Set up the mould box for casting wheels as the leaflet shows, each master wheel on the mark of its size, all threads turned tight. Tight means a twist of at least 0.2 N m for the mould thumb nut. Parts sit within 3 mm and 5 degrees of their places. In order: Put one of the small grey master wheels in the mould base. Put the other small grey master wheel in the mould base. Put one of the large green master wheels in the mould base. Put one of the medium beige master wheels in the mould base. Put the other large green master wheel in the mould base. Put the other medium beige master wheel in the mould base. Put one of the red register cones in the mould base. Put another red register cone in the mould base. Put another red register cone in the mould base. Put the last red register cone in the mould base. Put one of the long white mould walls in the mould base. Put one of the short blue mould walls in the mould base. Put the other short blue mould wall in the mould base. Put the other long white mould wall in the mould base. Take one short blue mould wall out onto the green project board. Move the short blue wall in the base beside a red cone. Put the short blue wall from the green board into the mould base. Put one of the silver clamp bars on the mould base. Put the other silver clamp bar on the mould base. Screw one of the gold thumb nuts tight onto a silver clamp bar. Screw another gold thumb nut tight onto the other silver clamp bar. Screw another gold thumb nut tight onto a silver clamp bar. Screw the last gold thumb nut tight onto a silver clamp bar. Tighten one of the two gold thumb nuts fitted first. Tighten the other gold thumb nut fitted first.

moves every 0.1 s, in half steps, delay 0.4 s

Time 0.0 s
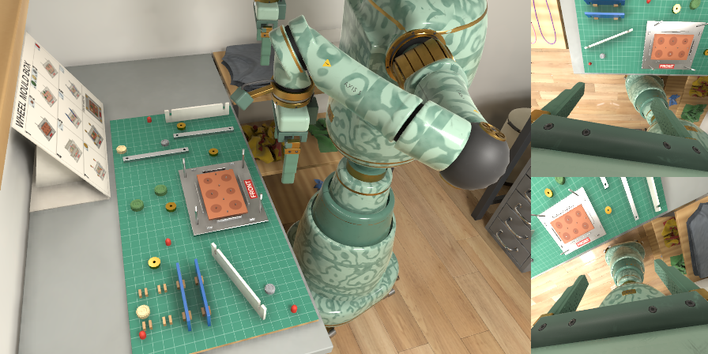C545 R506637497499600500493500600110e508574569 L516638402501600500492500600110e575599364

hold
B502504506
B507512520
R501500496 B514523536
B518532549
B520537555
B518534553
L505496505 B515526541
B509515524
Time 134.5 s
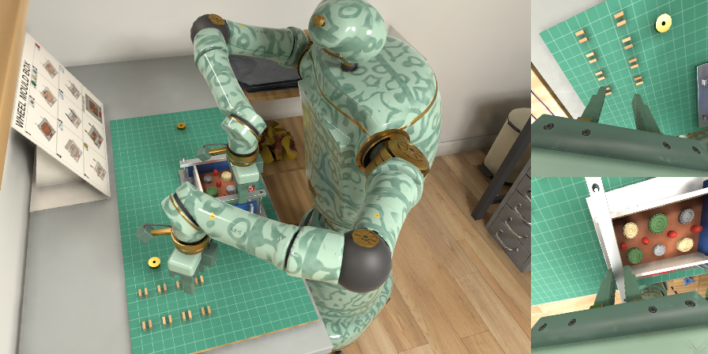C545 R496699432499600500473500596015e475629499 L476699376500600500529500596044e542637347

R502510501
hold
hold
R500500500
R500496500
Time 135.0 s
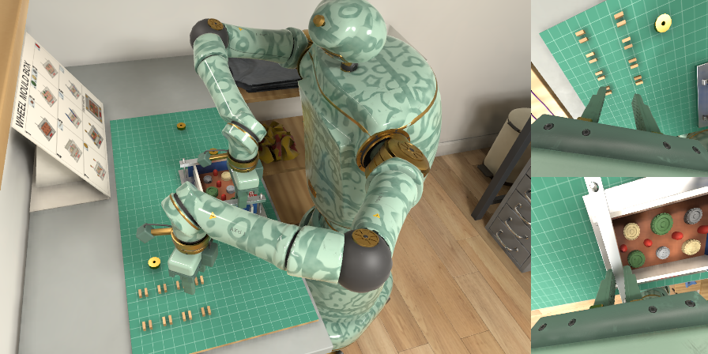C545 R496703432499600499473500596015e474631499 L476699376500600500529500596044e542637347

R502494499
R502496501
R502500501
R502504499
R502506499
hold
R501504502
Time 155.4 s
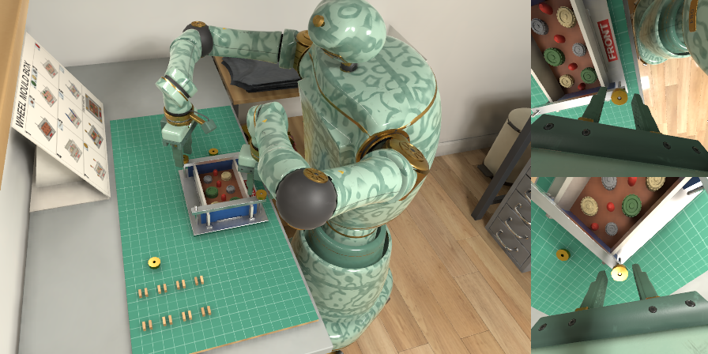C545 R459698464500600501494501400042e464655535 L510699436500600500600500503042e523623367

R500500500500378500500e501516496 L502500499500378500500
R501498502500378500500e500502500 L502498499500378500500
R499498502500378500500e500506500 L502498499500378500500e516464522
R500502500500378500500e501514498 L502502499500378500500e507484511
R499508498500386500460 L501508498502386499460e501496504
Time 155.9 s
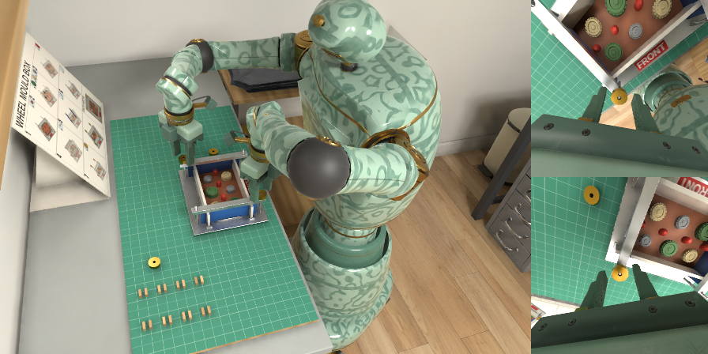C545 R458698465500600501586500450042e464664533 L510699436501600500542500591042e527610374

R500504500500426500460 L499504498500426500460e499498502
R501502502500472500460 L502500499500472500473
L502500499500496500500
R498500501501510502500 L502500499500508500500
R499500502501550502500 L502500501500550500500
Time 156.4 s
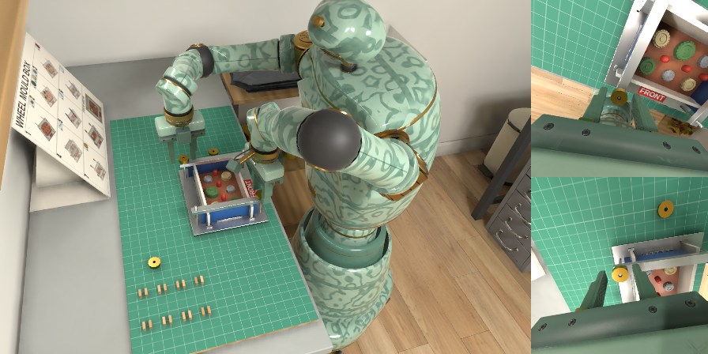C545 R458699465500600500587500550027e465668532 L510700435501600500442500581026e529605378

R501500502501596502500 L501500502500596500500
R501500502501620502500 L501500502500618500500
R501500502501624502500 L501500502500624500500
R501500502500626500500 L501500502500624500500
R501500502500626500500 L501500502500624500500
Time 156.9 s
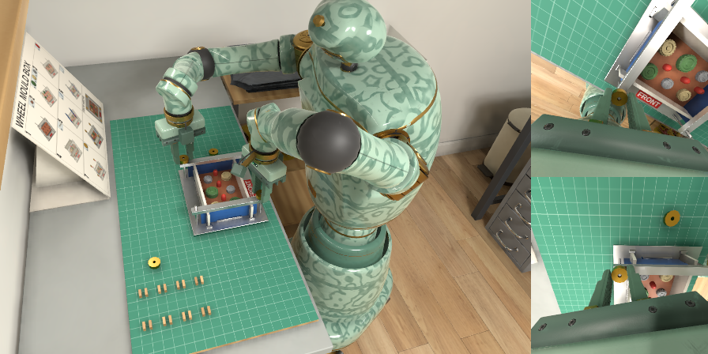C545 R458699465500600500594500535025e464665533 L510700435501600500457500590026e527609374

R500500500502626499500 L502500501500622500500
R500500500502626499500 L502500501500622500500
R500500500501624502500 L502500501500622500500
R500500500501624502500 L502500501500622500500
R500500500500624500500 L502500501500622500500
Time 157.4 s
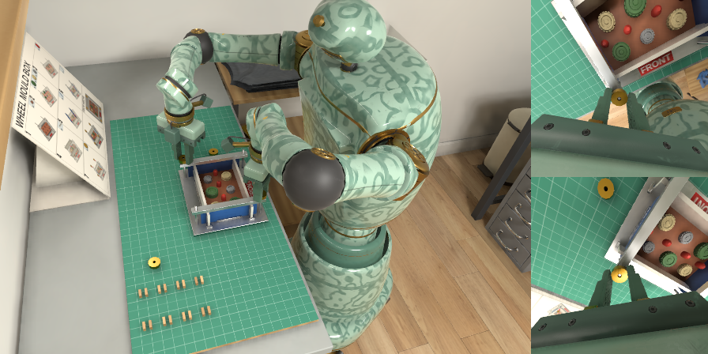C545 R459699465500600500573500432025e464653536 L510700436501600500561500579026e523622368

R500500500500624500500 L502500499500622500500
R500500500500624500500 L502500499500622500500
R499502498500624500500 L502500499500622500500
R500502500502624499500 L502500499500622500500e492556492
R498502501500624500500 L502500499500624500500
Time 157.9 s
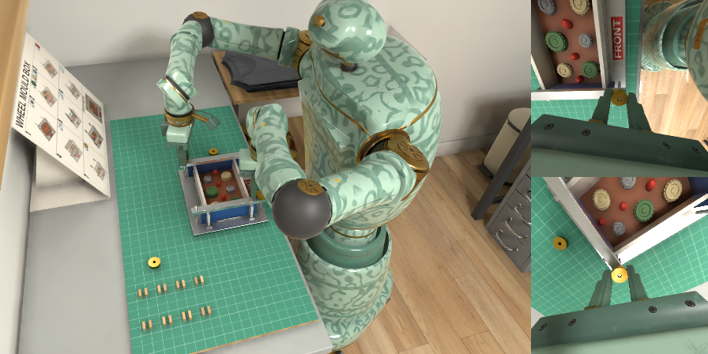C545 R459699464500600500472500404025e465642536 L510700436501600500598499481026e520634365

R498502501500624500500 L502500499500624500500
R498502501500622500500 L502502499500622500500
R498502501502622499500 L501502498500622500500
R498502501502622499500 L501502498500622500500e495556505
R499502502500624500500 L501502498500622500500
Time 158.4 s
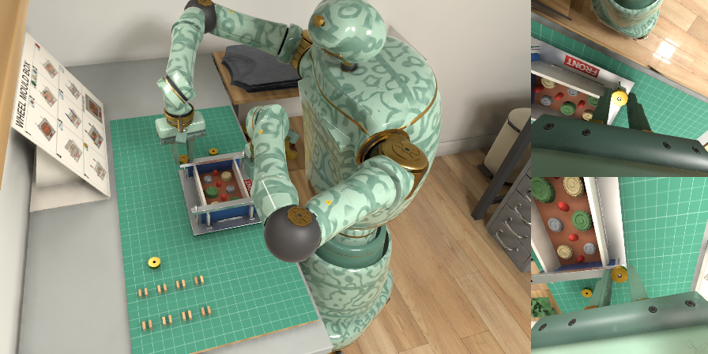C545 R458699464500600499401500483025e467631535 L510700436501600500526500403026e518647364

R499502502501624502500 L501502498499622498500
R499502502501622502500e515470486 L499502498499624498500
R499502502502622501500e507488494 L499502498499624498500e499532504
R499502502502622499500e502498499 L499502498500622500500e501518502
R499502502500616500500e500500500 L499502498500614500500
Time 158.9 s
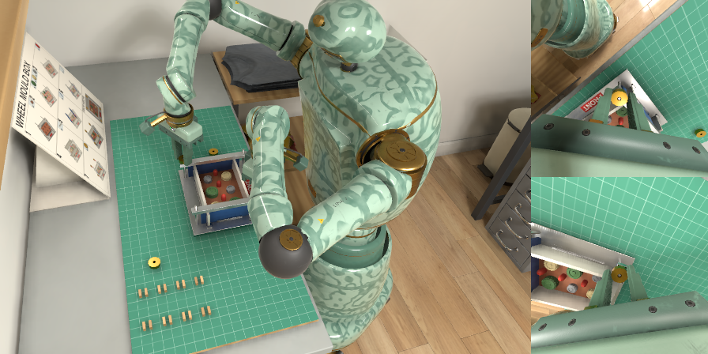C545 R458699464500600499441500581025e472620531 L510700436500600500426500433026e517660365

R499500502501574502500 L501502498500574500500
R499500502501528502500
hold
hold
R499500502501500502517 L502502499499500498516
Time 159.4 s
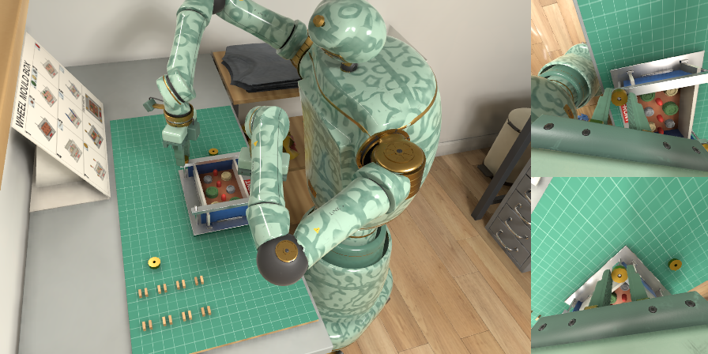C545 R458699464500600500541500591025e473618530 L510700436500600501405500532026e516667366

hold
R500500500500498500500
L502500499498498501500
R502496499500472500500 L502498499498472501500
R502494499500426500500 L502494501500426500500
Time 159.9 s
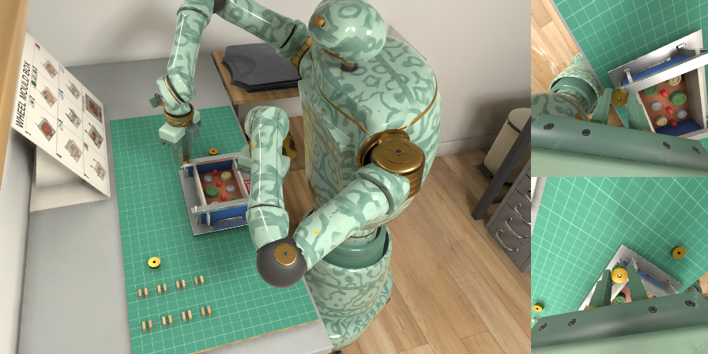C545 R458699465499600500546500589042e473617530 L510700435501600501407501537041e516668366

R500494500500392500500 L502492501500392500500
R500496500500380500500 L502494501500378500500
R501498498500378500500 L502496501500378500500
R501500498500376500500 L502498501500378500500e506454492
R502500499500378500500 L501498502501378502500
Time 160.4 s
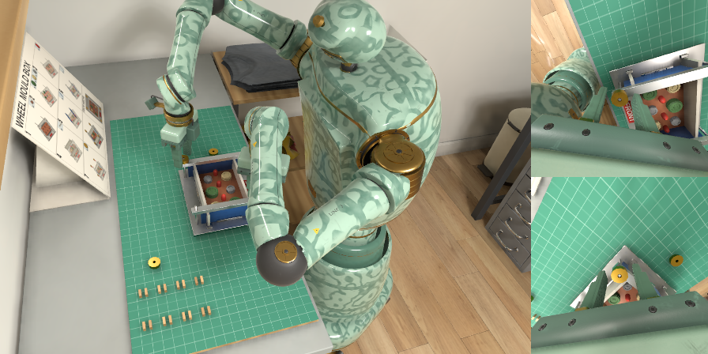C545 R458698464499600500513500599042e471622532 L510699435501600500400501504042e517661365

R502498499500378500500 L501498502501378502500
R504498499500378500500 L501498502500378500500
R502500499501378502500 L501498502500378500500
R502500501501378502500 L501498502500378500500
R502500501500378500500 L501498502502378499500e509456504
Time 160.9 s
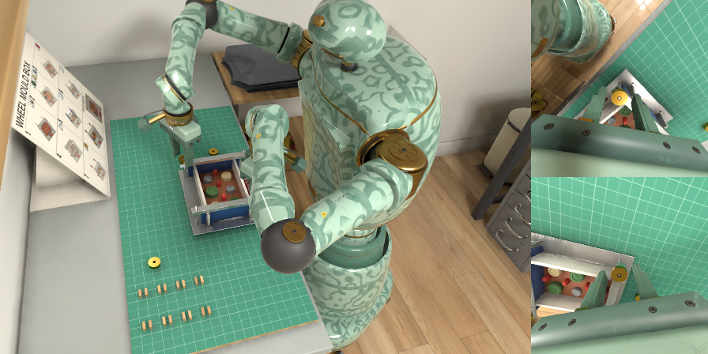C545 R458698464500600500417500556042e466634535 L510699436501600500452501412042e518648363

R502500499500378500500 L501498502502378499500
R502500499500378500500 L501498502500378500500
R502498501500378500500 L500498500500378500500
R503498503501378502500 L500498500500378500500
R502500501501378502500 L500498500499378498500
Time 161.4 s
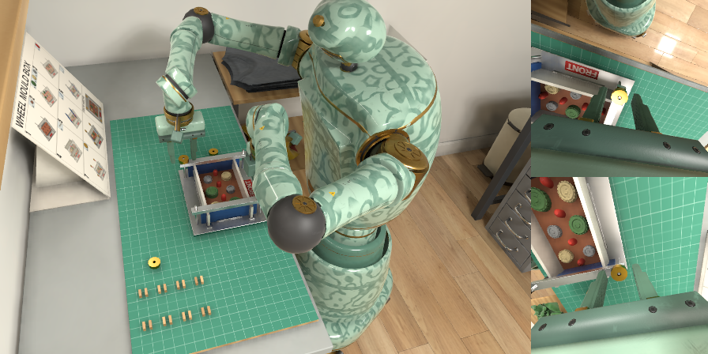C545 R458698464500600500413500451042e464645536 L510699436501600501557500418042e520635364

R502500499500378500500 L501498502501378498500
R501500502500378500500e501548489 L500498500502378499500
R501500502500378500500 L502498499500378500500
R501500502501378502500 L502498499500378500500
R501500502501378502500 L500500500500378500500
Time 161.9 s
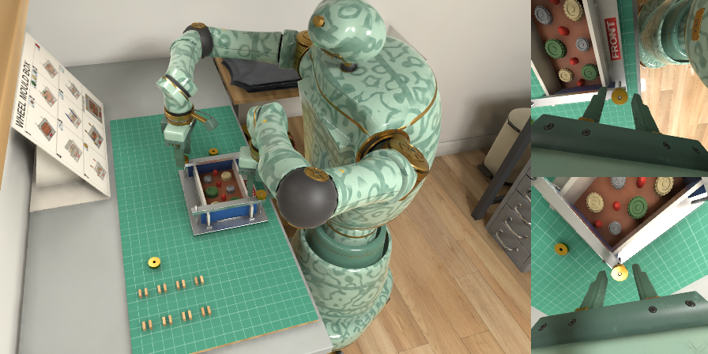C545 R458698464500600500505500400042e464656535 L510699436501600500599499515042e523621368

R500498500500378500500e501514496 L499500498500378500500
R500498500502378499500e500498500 L502498499499378498500
R498500501500378500500 L502500499500378500500e512472520
R500504500500378500500 L502504499500378500500e502494506
R500508500500404500460 L501506498502404499460
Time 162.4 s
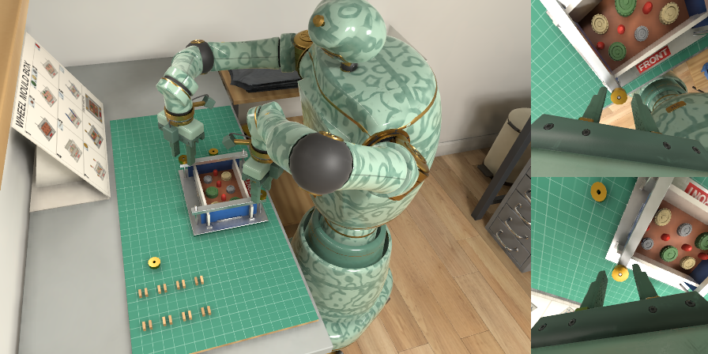C545 R458698465499600500591501459042e464665533 L510699436500600500531500595042e528608375

R500504500500450500460 L499502498500450500460
R501500502500486500467 L502500501500486500473
hold
R500500500501528502500 L502500501500528500500
R500500500501576502500 L502500501500576500500
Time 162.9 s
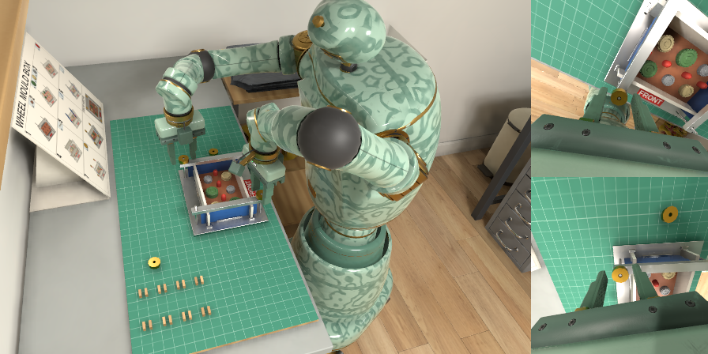C545 R458699465500600500585500553026e465671531 L510700435501600500439500579026e529604379

R500500500500612500500 L501500502500610500500
R501500502500622500500 L501500502500624500500
R501500502500624500500 L501500504500626500500
R500500500500624500500 L502500501500624500500
R500500500502626499500 L502500501500624500500
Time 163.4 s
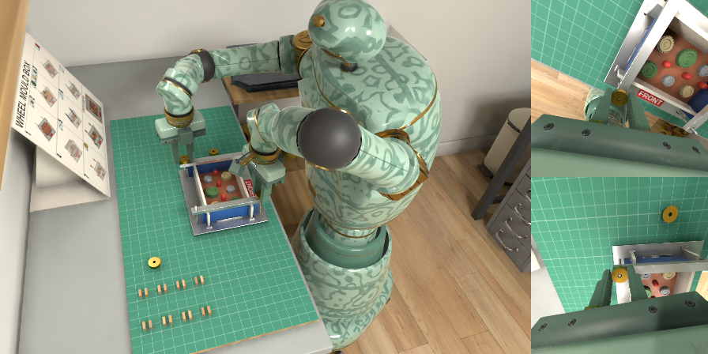C545 R458699465499600500597501524025e464666533 L510700435500600500466500594026e527609375

R500500500502626499500 L502500501500624500500
R500500500501626502500e501460504 L502500501500624500500
R500500500501624502500 L502500501500624500500e486558479
R499500498501624502500 L502500499500624500500
R499500498500624500500 L502500499500622500500
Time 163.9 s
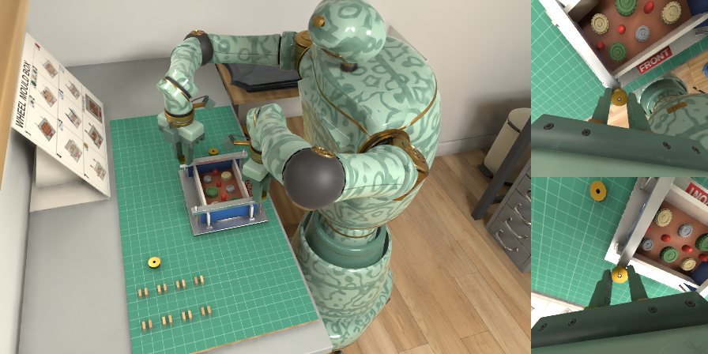C545 R459699465500600500565500424025e464654536 L510700436500600500569500572026e523622368

R499500498500626500500 L502500499500622500500
R498500501500626500500 L502500499500622500500
R498500501500624500500 L502500499500622500500
R498500501500622500500 L502500499500622500500
R498500501502624499500 L501500498500622500500
